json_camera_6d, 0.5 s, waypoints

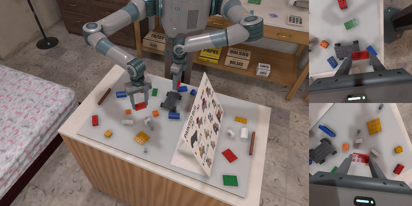R -79 9 1193, 2 66 75, -92 30 -24, 62. L 133 -115 1303, 2 67 74, 40 -69 61, 62. Base. Camera 1876, -2 -66 -75
{"right": {"position": [-0.079, 0.009, 1.193], "rotation": [0.387, 0.685, -0.617, -0.922, 0.301, -0.244], "gripper": 0.062}, "left": {"position": [0.133, -0.115, 1.303], "rotation": [-0.915, -0.290, 0.280, 0.403, -0.686, 0.606], "gripper": 0.062}, "base": [0.000, 0.000, 0.000]}

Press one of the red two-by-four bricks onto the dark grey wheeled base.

{"right": {"position": [0.050, -0.024, 1.231], "rotation": [0.840, 0.394, -0.374, -0.543, 0.638, -0.546], "gripper": 0.052}, "left": {"position": [0.200, -0.196, 1.346], "rotation": [-0.915, -0.289, 0.281, 0.402, -0.693, 0.598], "gripper": 0.052}, "base": [0.000, 0.000, 0.000]}
